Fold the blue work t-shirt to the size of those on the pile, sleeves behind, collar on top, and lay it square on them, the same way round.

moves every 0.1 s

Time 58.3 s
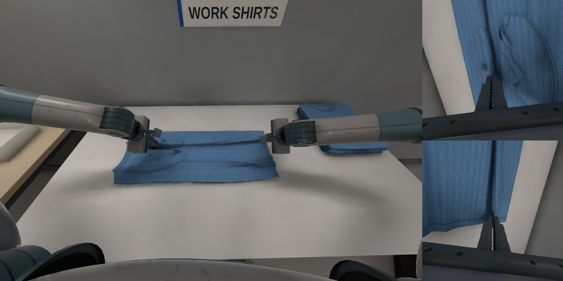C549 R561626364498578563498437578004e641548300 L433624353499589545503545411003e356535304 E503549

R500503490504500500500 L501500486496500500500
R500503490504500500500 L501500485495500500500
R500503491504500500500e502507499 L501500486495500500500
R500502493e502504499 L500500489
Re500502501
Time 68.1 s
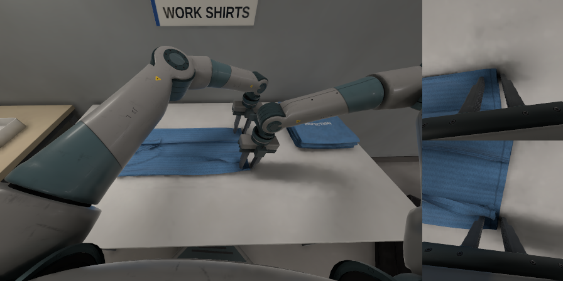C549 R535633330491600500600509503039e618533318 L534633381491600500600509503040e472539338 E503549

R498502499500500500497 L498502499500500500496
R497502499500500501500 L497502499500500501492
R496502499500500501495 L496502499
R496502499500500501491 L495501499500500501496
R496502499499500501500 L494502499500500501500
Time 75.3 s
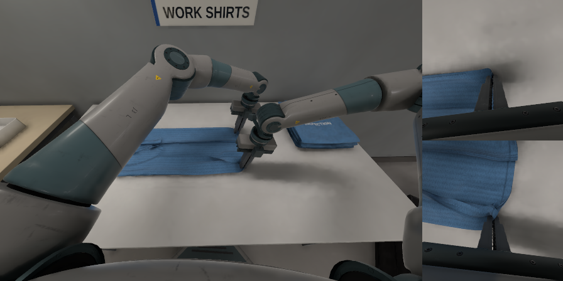C549 R531633330486599500599514503004e618535318 L530633381485599500599515504004e472538338 E503549

R498491499 L497492499
R497486499 L496487499
R496482498 L496481499500500499500
R493472497500499498500e491479501 L493470498500500497500
R489461497500500496500e484469503 L489460498500500496500
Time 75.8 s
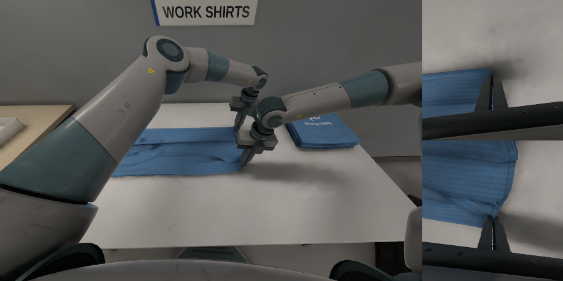C549 R530626329487599499599513503004e618531317 L529626380487599500599513504004e469534338 E503549

R483450497500500494500e476460505 L483450498500500495500
R478446496500500494500e472458505 L478446497500500494500
R477451496500500494500 L477451497500500494500
R478459496500500495500 L478459497
R481467497500500496500 L480466497499500496500
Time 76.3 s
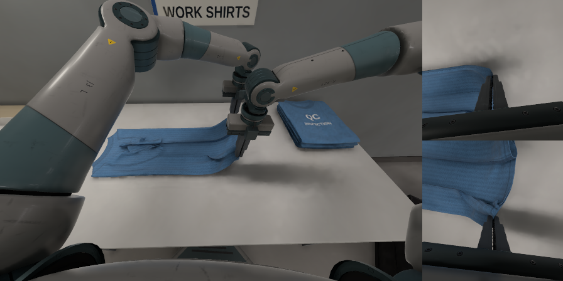C549 R523608328494600500600506503004e608516319 L521608380494600500600506503004e455520338 E503549

R481470497500500497500 L481469498499500497500
R480471497500500497500 L480470498500500497500
R478471497500500497500 L478471498500500497500e474482496
R476472497500500496500 L476472497500500497500
R475473497 L475473497500500497500
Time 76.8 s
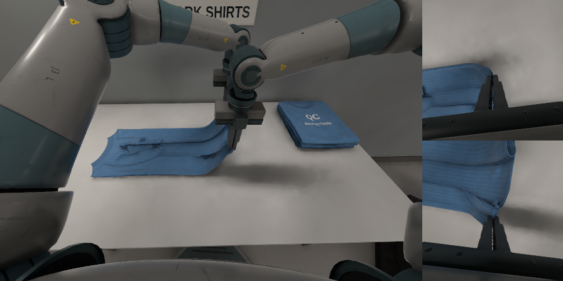C549 R514597327499600500600501503004e598507320 L513597379498600500600502503004e444512336 E503549

R474474497 L474474497
R473475497500500499500 L473474498
R473475497 L473475498
R474476497 L474476498
R480483497 L481483498
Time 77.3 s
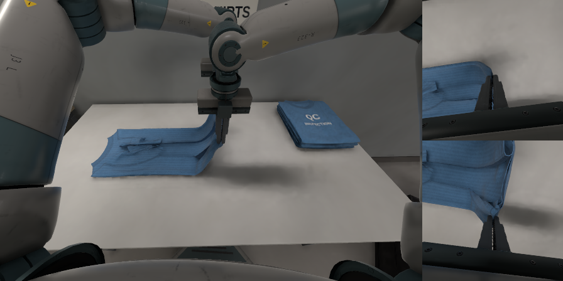C549 R504587326500600500600500503004e587501321 L503587379500600500600500503004e433506334 E503549

L489489498
hold
L499498499
hold
R500499499
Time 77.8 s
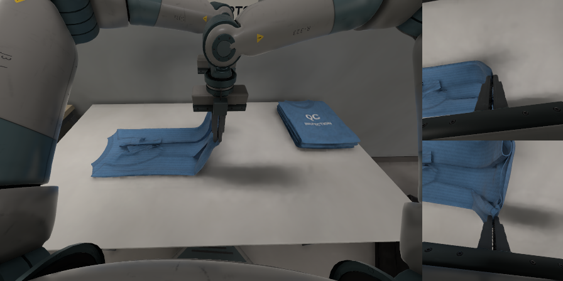C549 R502586326500600500600500503004e585500321 L501586379499600500600501503004e431504333 E503549

L499499499500500499500
hold
hold
hold
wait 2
B500505500
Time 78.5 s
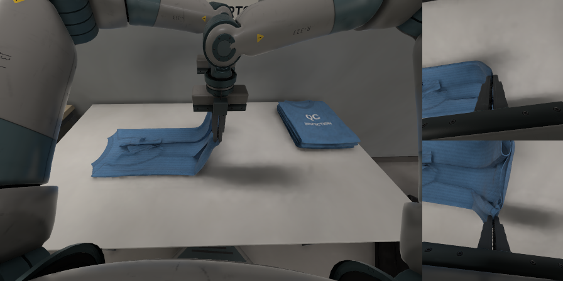C549 R502586326500600500600500503004e585500321 L501586379500600500600500503004e430505333 E503549

B499515500
B498527500
B497538500
B496548500
B495556500
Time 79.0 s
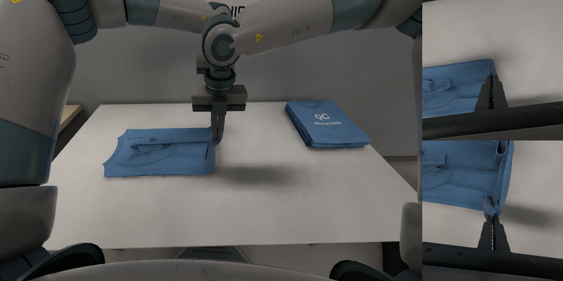C549 R502586326500600500600500503004e584500321 L501586379500600500600500503004e429505333 E503549

L500499498 B495561500
B495564500
B495566500
B495566500
B495563500
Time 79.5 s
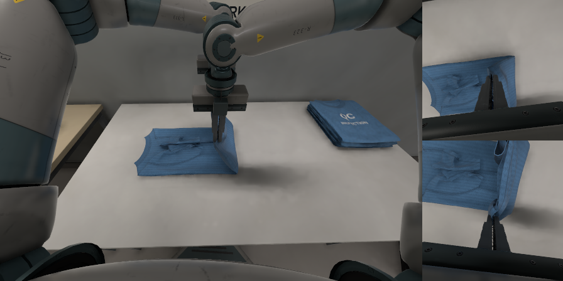C549 R503586326500600500600500503004e585500321 L501586379500600500600500503004e431505333 E503549

B495558500
B496551500
B497542500
B498532500
B498521500
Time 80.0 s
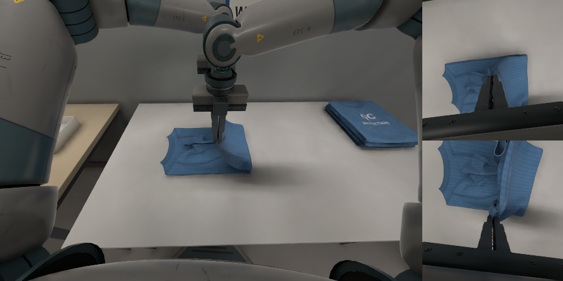C549 R503586326500600500600500503004e586500321 L502586379501600500600499503004e432505333 E503549

B499510500
hold
hold
hold
hold
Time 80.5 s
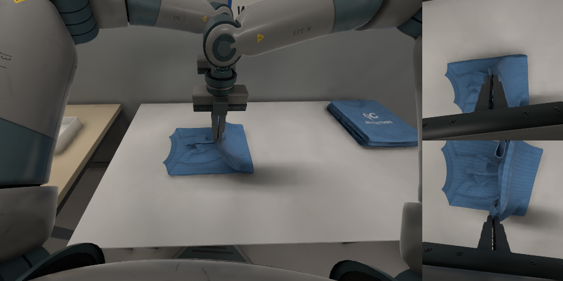C549 R502586326500600500600500503004e584500321 L501586379500600500600500503004e430505333 E503549

hold
hold
hold
hold
R491506498500500499500 L491506498500500499500
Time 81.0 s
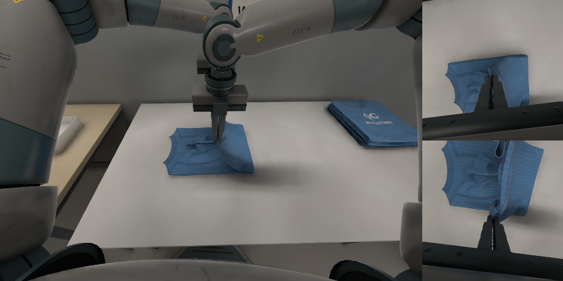C549 R502586326500600500600500503004e585500321 L501586379500600500600500503004e430505333 E503549

R481512497500500497500 L480512498500500497500
R472518497501500496500 L471518498500500496500
R468520497501500495500 L467520498500500495500
R467523497501500495500 L468523498500500494500
R468525497501500494500 L469525497500500494500
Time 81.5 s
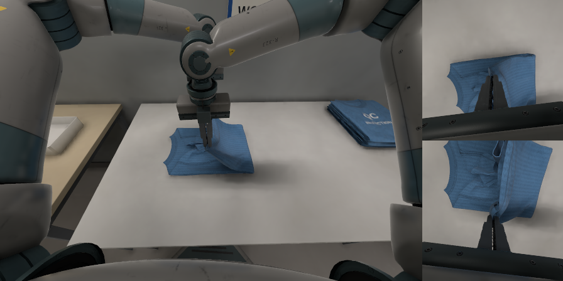C549 R493592326505600500600495503004e571501325 L492592378505600500600495503004e419508333 E503549

R469527498500500494500 L469527498500500494500
R469528498500500494500 L469528498500500494500
R470529498500500494500 L470529498501500494500
R472530498501500494500 L471529498501500494500
R473530498501500494500 L472530498501500494500
